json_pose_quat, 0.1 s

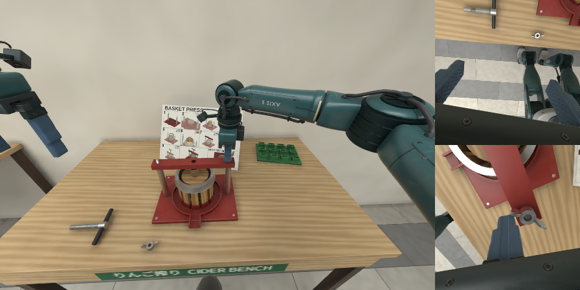R 524 -55 226, 0 -1 -100, 98 -19 0, 0. L 363 326 392, -1 -1 -100, -15 -99 1, 110. Base. Head -2 34. Camera 118 -4 552, 83 -3 -56, -4 -100 0
{"right": {"position": [0.524, -0.055, 0.226], "rotation": [0.001, 0.770, 0.638, -0.003], "gripper": 0.000}, "left": {"position": [0.363, 0.326, 0.392], "rotation": [0.004, 0.997, -0.074, -0.004], "gripper": 0.110}, "base": [0.000, 0.000, 0.000], "head": [-0.042, 0.594]}

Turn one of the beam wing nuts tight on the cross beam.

{"right": {"position": [0.540, -0.039, 0.227], "rotation": [-0.002, 0.776, 0.631, 0.000]}, "left": {"position": [0.363, 0.327, 0.391]}, "head": [-0.043, 0.594]}
